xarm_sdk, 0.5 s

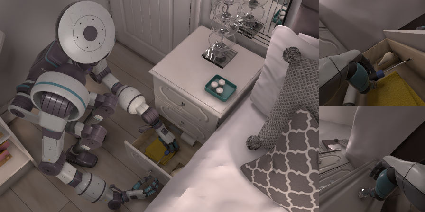R 527 -190 177, 46 89 0, 82 -42 39, 37, tips 16 34 152, 34 91 155, 9 91 154. L 591 25 192, 23 -12 -97, -88 41 -26, 25, tips 21 -34 153, 33 -78 155, 9 -80 154. Base. Camera 793 -895 2018, -15 55 -82, 97 23 -3
right.set_servo_cartesian([526.8, -189.6, 177.1, 89.3, -67.2, 153.4])
right.set_gripper_position(264)
right.move_thumb(15.8, 34.0, 151.6)
right.move_index(33.5, 91.4, 154.6)
right.move_middle(9.0, 91.2, 154.4)
left.set_servo_cartesian([590.9, 24.6, 191.6, -164.9, -0.5, -115.0])
left.set_gripper_position(177)
left.move_thumb(20.7, -33.7, 153.0)
left.move_index(32.8, -77.6, 154.6)
left.move_middle(9.2, -80.0, 154.0)
base.move(0.0, 0.0, 0.0)

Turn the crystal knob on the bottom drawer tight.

right.set_servo_cartesian([510.0, -179.8, 187.4, 89.5, -67.3, 153.3])
right.set_gripper_position(361)
right.move_thumb(24.3, 19.8, 153.8)
right.move_index(34.2, 91.9, 154.9)
right.move_middle(9.0, 91.0, 154.3)
left.set_servo_cartesian([590.0, 23.7, 191.5, -164.9, -0.5, -115.1])
left.set_gripper_position(72)
left.move_thumb(24.5, -71.7, 139.0)
left.move_index(30.6, -59.7, 148.5)
left.move_middle(8.3, -63.3, 147.4)
base.move(-0.1, 0.0, 0.0)
